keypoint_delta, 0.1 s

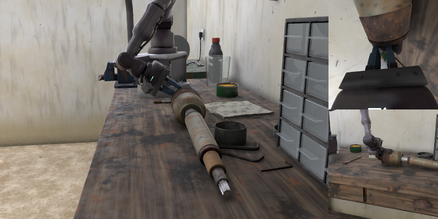R 31 197 1019, 85 52 10, -53 85 4, 17. Camera 1169, -1 25 97, 100 2 0

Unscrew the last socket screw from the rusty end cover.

R500500500500501500500500500
